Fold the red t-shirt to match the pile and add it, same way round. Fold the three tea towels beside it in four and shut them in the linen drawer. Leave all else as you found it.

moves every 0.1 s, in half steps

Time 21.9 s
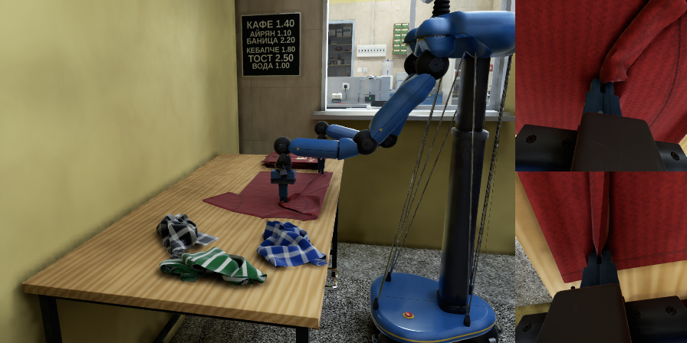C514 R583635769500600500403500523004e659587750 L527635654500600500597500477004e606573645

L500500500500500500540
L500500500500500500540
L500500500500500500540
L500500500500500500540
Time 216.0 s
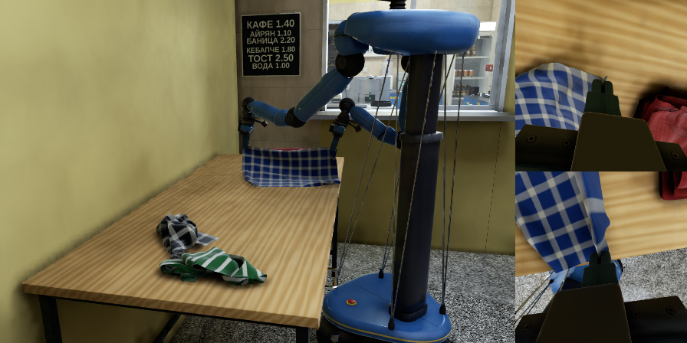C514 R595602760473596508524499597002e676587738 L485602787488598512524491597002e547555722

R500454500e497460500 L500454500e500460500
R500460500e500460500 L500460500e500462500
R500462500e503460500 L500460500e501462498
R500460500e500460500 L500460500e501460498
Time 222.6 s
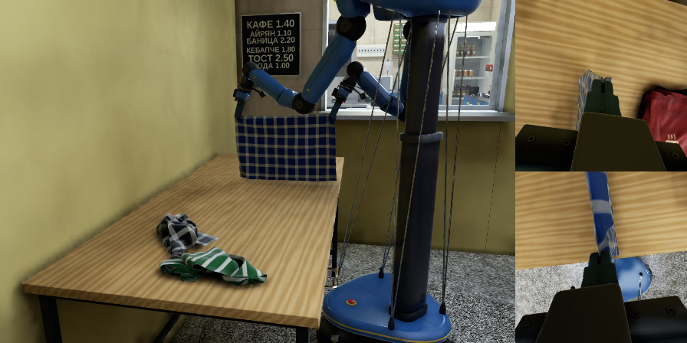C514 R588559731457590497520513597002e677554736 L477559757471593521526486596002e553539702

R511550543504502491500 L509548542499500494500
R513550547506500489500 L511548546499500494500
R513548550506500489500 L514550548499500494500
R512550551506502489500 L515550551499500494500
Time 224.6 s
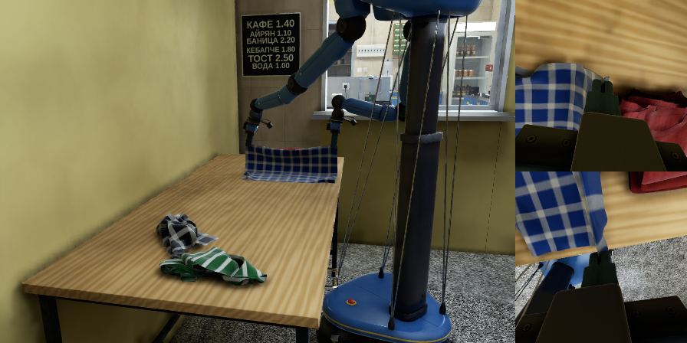C514 R599603776491599504523498597002e676554739 L488603803477593528526478594002e549519728

hold
hold
hold
hold
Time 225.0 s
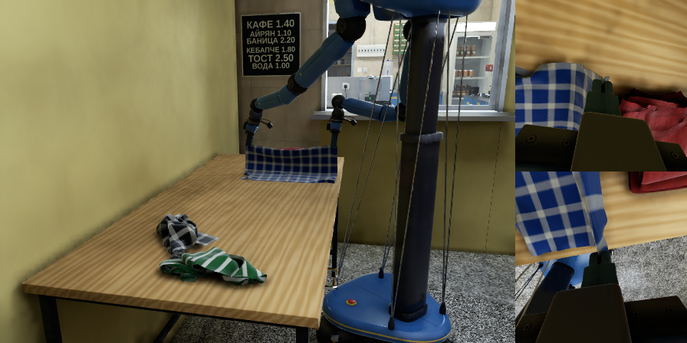C514 R599603776491599504523498597002e676554739 L488603803477593528526478594002e549519728

hold
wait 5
R500504487502500501500 L497504488498500499500
R496512472502500504500 L493510472497500498500
R490520453500500507500 L487520453495500496500
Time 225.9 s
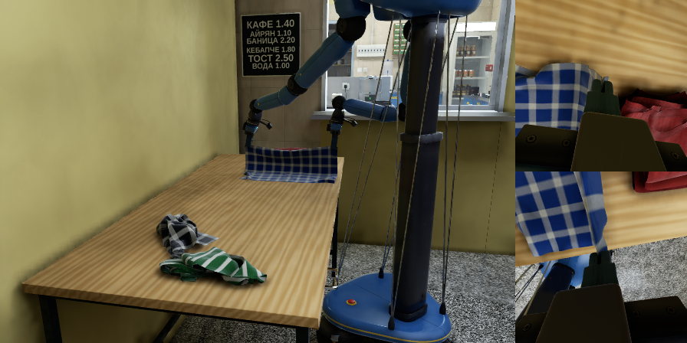C514 R598605773489599505523498597002e677554738 L488604800478594527526479594002e549520727

R488528439500500510500 L483528440492500497500
R489536434500500510500 L483536435
R488538439 L484536441496498502500
R490530453496500505500 L489532454
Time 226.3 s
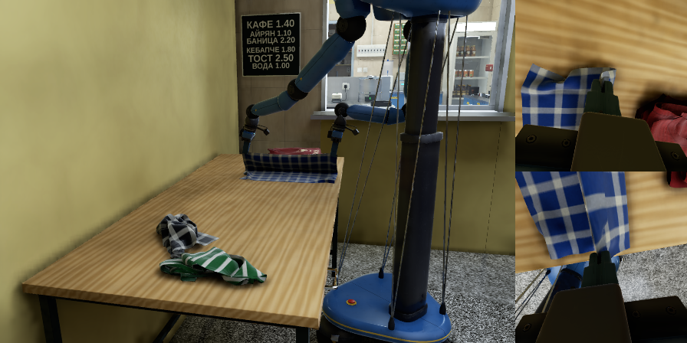C514 R595612759484599505524499597002e682554736 L484611786479595523525483595002e548525720

R493520470 L493522472
R497510488 L498512486
R500504497
hold
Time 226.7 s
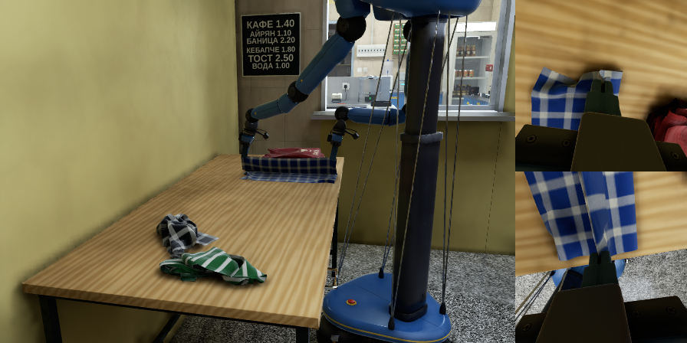C514 R594615756482598503524501597002e683554736 L483615783478595522525484595002e548527718

R500498500502500501500 L500498500
hold
hold
hold
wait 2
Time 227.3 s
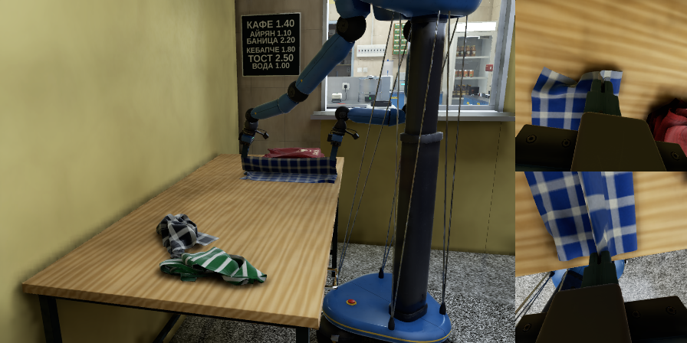C514 R594615756482598504523500597002e683554736 L483615783478595522525484595002e548527718

Re500506500 Le505512496
R501498498e500512500 L500498500e508524493
Re500518500 Le509530492
Re500522500 Le509534492
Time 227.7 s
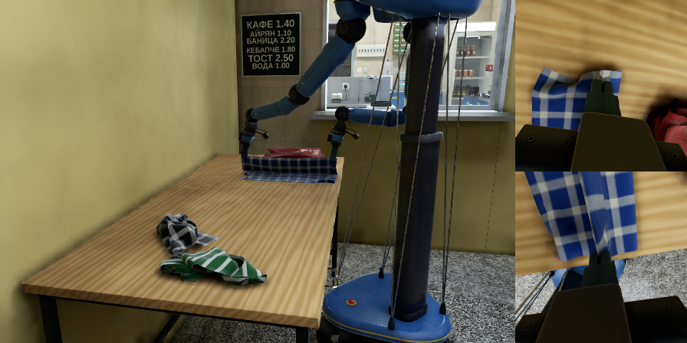C514 R594615755482598504523500597002e683557736 L483614783478595522525484595002e549531717

Re500526500 L500498500e510540490
Re497530500 Le510544490
Re497534500 Le509546492
Re496538502 Le508548493
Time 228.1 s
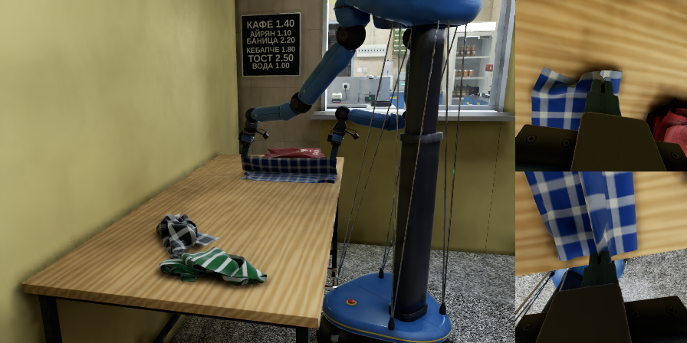C514 R594615755482598504523500597002e683563736 L483614783478595522525484595002e551540715

Re494540501 Le508548493
R500498500e493540502 Le506546495
Re492540501 Le505544496
Re490540503 Le502544497
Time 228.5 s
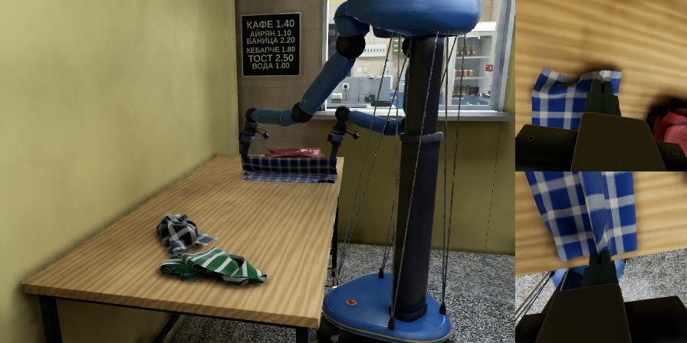C514 R594615755482598504523500597002e682572736 L483614783478595522525483595002e553551714

Re489540502 Le501544498
Re488540503 Le501542498
Re488540503 Le500540500
Re488538503 L500500500e499538502
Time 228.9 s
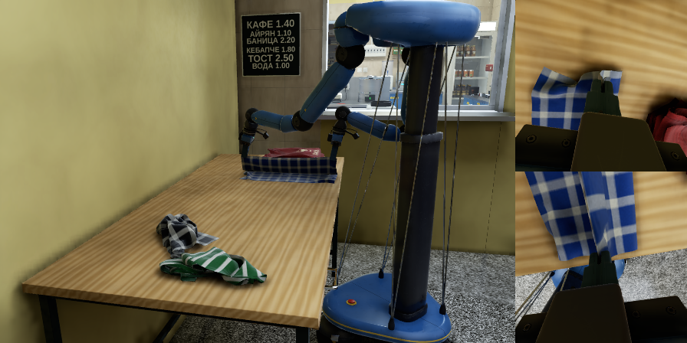C514 R594615755482598504523500597002e679582737 L483614783478595522525484595002e553560713

R500500500e488532503 Le499532502
Re489526502 Le499526502
Re492522501 L500500500e499520502
Re493518502 Le499516502
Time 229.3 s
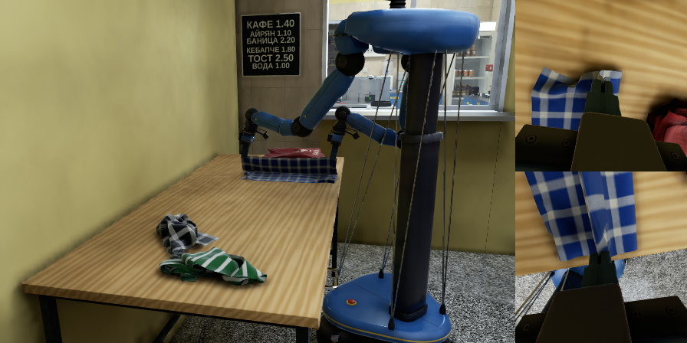C514 R594615755482598504524500597002e677588737 L483614783478595522525484595002e552566714

R500502500
hold
hold
hold
hold
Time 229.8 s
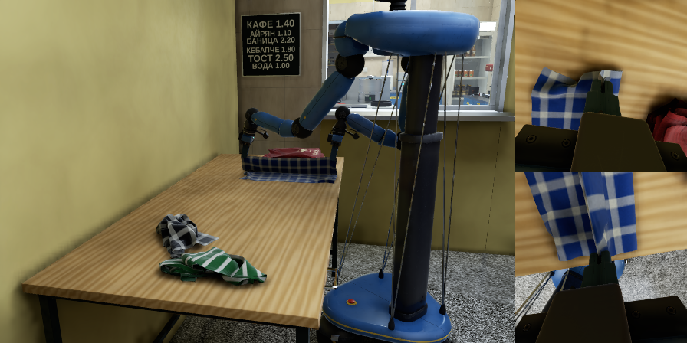C514 R594615755482598504524500597002e677589737 L483614783478595522525484595002e552567714

hold
hold
R499504494498500499500 L499506494498500499500
R498510486498500496500 L498512486495500496500
R495520476499500494500 L495520476492500494500
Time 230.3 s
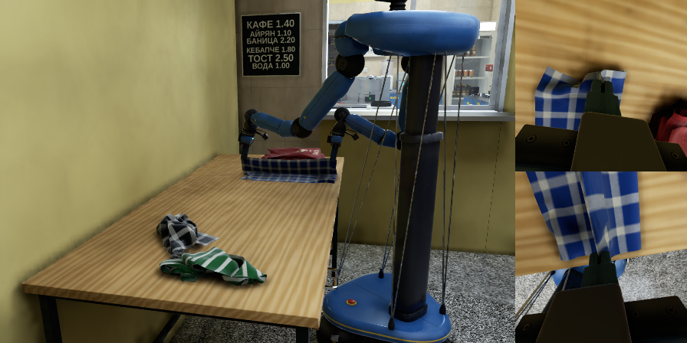C514 R594617753484599503524501597002e676589737 L483616781480596520525486596002e552567714

R493530470498498493500 L491530468490500490500
R493536465496500492500 L491536466487500488500
R492540467497500490500 L492538467487500488500
R492542467498500489500 L494542468488500489500
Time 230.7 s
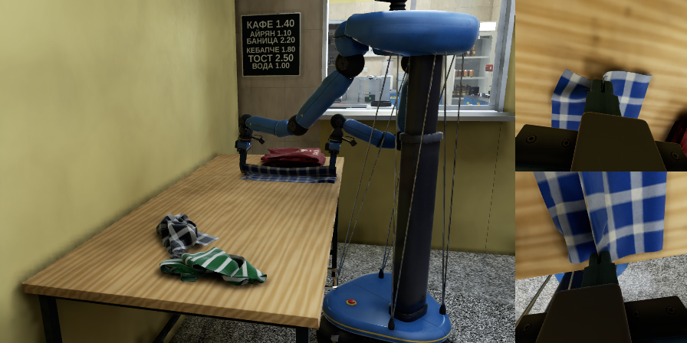C514 R592625746490600501523501597002e674589737 L481625773489599511524492597002e548564714

R494542471497500488500 L493542472492500491500
R495544476498500489500 L493544475492500491500
R496542482497500490500 L496542482493500492500
R498532489498500493500 L498532489494500495500
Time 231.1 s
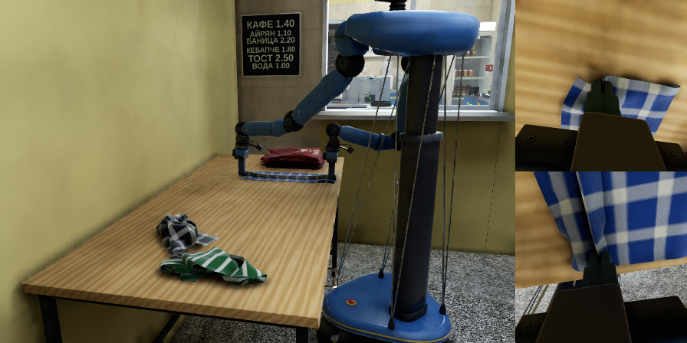C514 R591634741499600499523501597002e671588737 L479634769495600505524496597002e543560715

R499520494501500496500 L499520494
R500510497501500498500 L500508497498500499500
hold
hold
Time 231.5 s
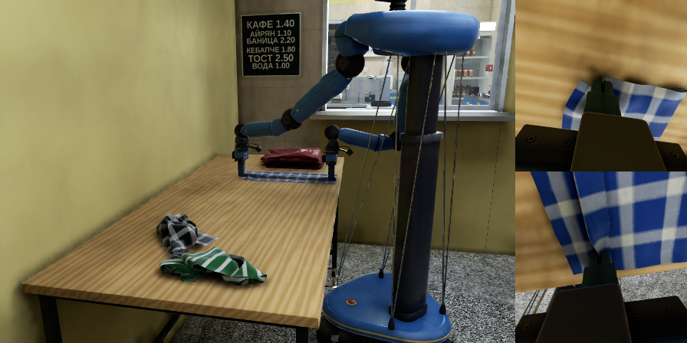C514 R591636741500600500523500597002e670588737 L479636768496600504524497597002e541557716

hold
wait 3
R502500501 L500502503
hold
hold
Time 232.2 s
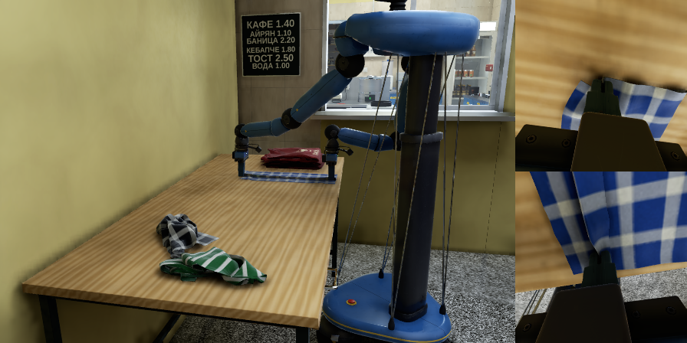C514 R591636741500600500523500597002e670588737 L479636768496600504524497597002e541557717

hold
R500502500500500500540 L501500498500500500540
R500502500500500500540 L501500498500500500540
R500500500500500500540 L500500500500498500540
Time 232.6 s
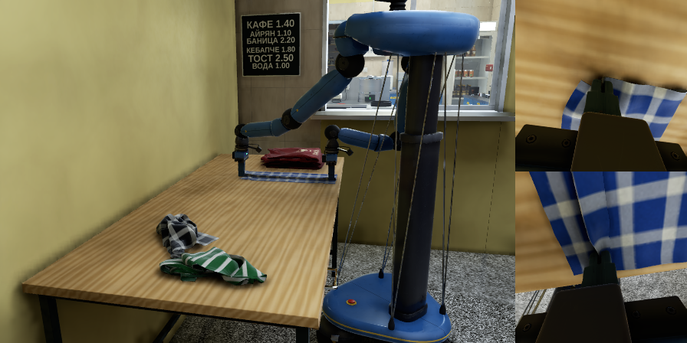C514 R591636741500600500523500597002e670588737 L479636768496600504524497597002e541557717

R500500500500500500540 L500500500500498500540
R500500500500500500540 L500500500500500500540
R500500500500500500532 L500498500500500500538
L500498500
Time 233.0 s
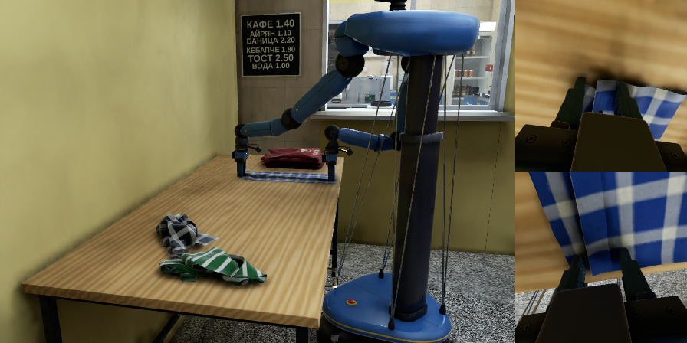C514 R591637741500600500523500597050e670588737 L479636768496600504523497597042e541557717

hold
R500498500
hold
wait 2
R498500499 L498500499
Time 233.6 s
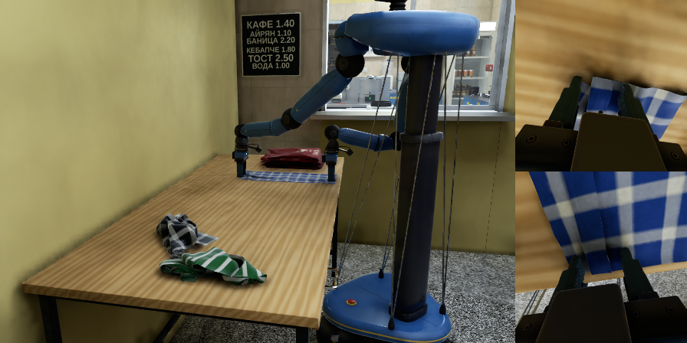C514 R591636741500600500523500597050e670588737 L479636768496600504523497597050e541557717

R500502497 L500500497
R499502492 L499500492
R497502480 L497502480498500499500
R493500472 L493502472
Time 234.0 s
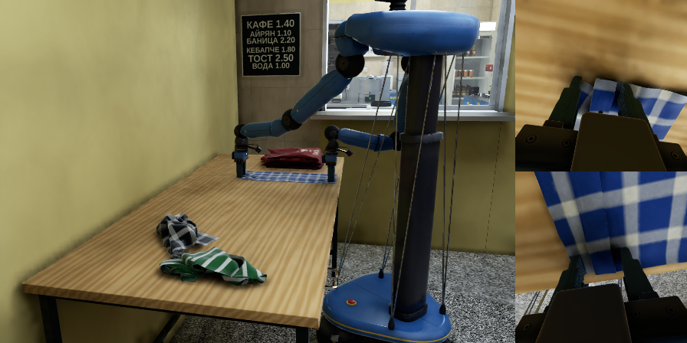C514 R590637739500600500523500597050e669588737 L479637766496600503523498597050e541558715

R492500467 L492500467498500499500
R493500462 L491500461497500498500
R493500465 L491500458
R494498481 L494500468
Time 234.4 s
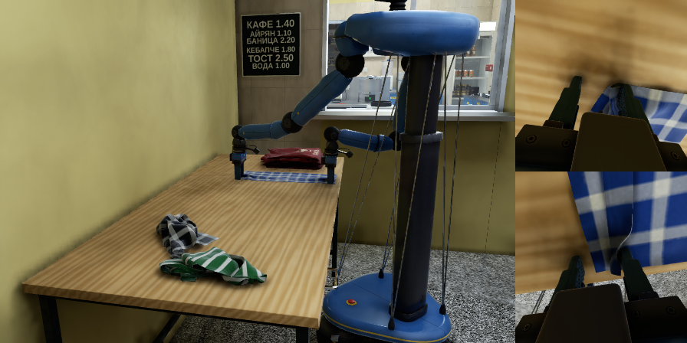C514 R589637731500600500523500597050e668588736 L477637758497600502523499597050e541561711

L496500485
R501500498 L500500497498500499500
hold
hold
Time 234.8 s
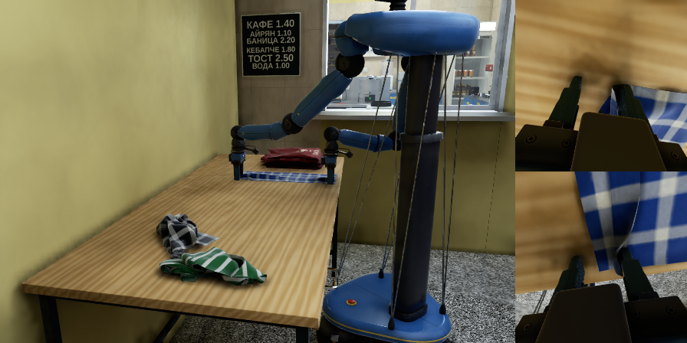C514 R588637731500600500523500597050e667588735 L476637756498600501523499597050e541562710

hold
hold
hold
hold
B498502500
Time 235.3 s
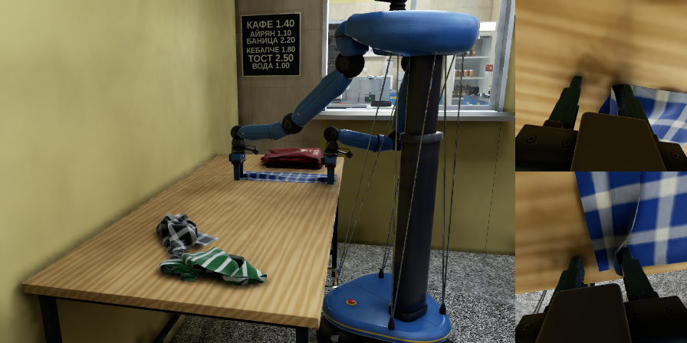C514 R588637731500600500523500597050e667588735 L476637756498600501523499597050e541562710

B492508500
B486516500
R499498494 B484520500
B487516500
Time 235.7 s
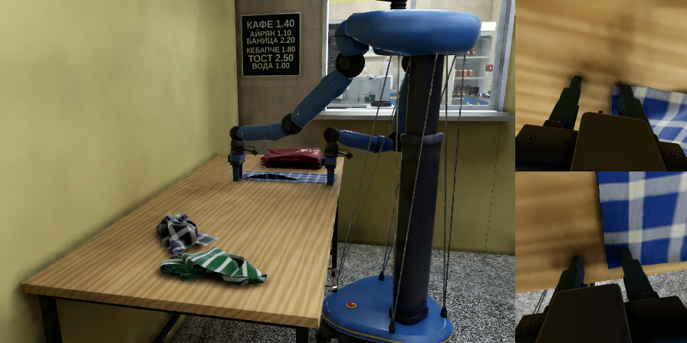C514 R587637724500600500523500597050e666588728 L475637749498600501523500597050e540562703

B494508500
L501500506
hold
hold
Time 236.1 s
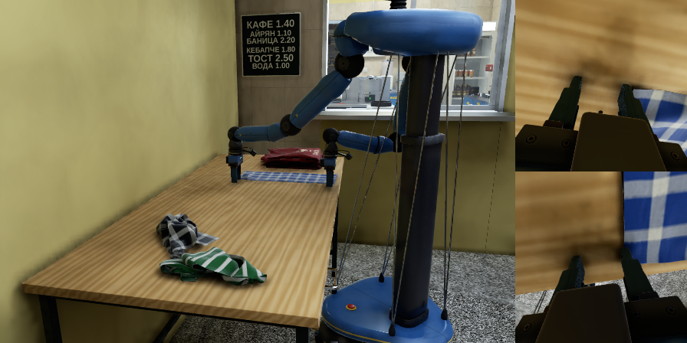C514 R586637721500600500523500597050e665588725 L474637746498600501523499597050e539562700

hold
hold
hold
hold
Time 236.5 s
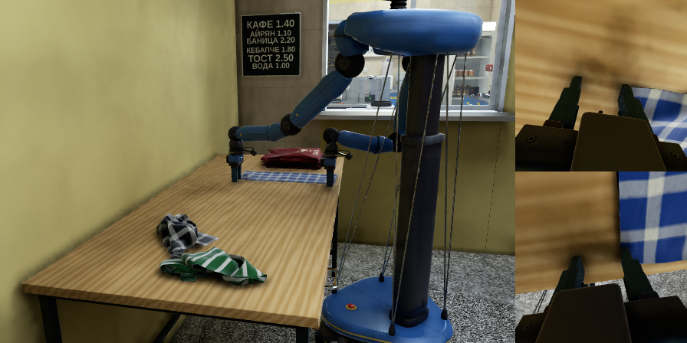C514 R586637721500600500523500597050e665588726 L474637746498600501523499597050e539562701

hold
hold
R502492501 L502492501
R500484500500500503500 L501484496
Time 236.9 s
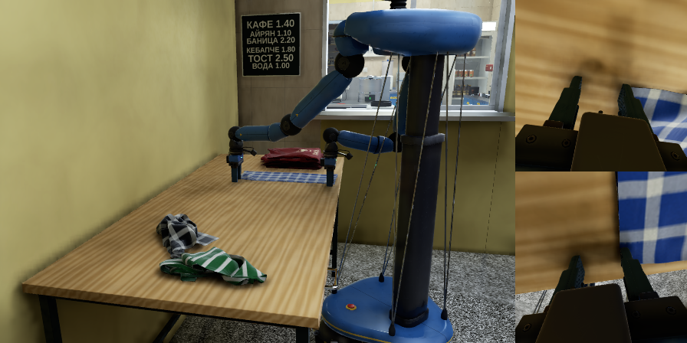C514 R586636721500600500523500597050e665588726 L474636747498600501523500597050e539562700

R500472503501500506500 L502472494
R502462507501500506500 L505460494499500502500
R504458511502500507500 L506456495
R505460516502500507500 L509460494
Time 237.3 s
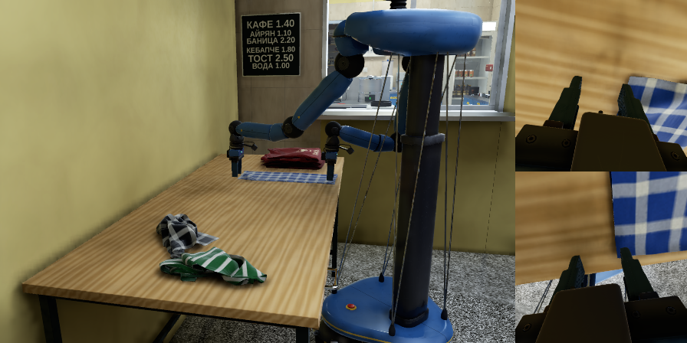C514 R586629722495600501523500597050e667588726 L475629745497600501523500597050e542565699

R506464519502498504500 L512464494500500503500
R504470521505496504500 L512468494500502503500
R507472525505492504500 L515472494503502502500
R509472532506490502500 L518472493505502504500
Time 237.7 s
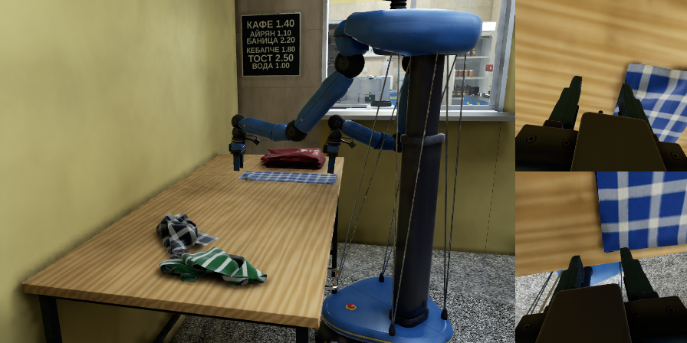C514 R588621727492600503520499598050e668588726 L478621744495600502524499597050e545568696

R512472541506490502500 L522474491502502504500
R513472547506490502500 L525474493502502504500
R515474554506490502500 L528474493505504504500
R517476560506490502500 L529474491505504504500
